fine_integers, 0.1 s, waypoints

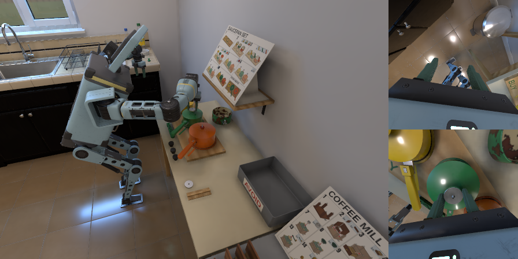R 571 -157 890, 0 0 -100, 86 -50 0, 43. L 300 424 935, -1 0 -100, 66 -75 -1, 70. Base. Camera 230 -1246 1602, 24 75 -62, 95 -31 -1
57090,-15693,89024,27210,15627,-18,4257,29959,42430,93497,-29308,-11093,129,7027,0,0,0

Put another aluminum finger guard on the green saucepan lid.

57098,-15698,89143,27245,15652,-128,5357,29960,42431,93497,-29316,-11133,-9,7027,36,17,0
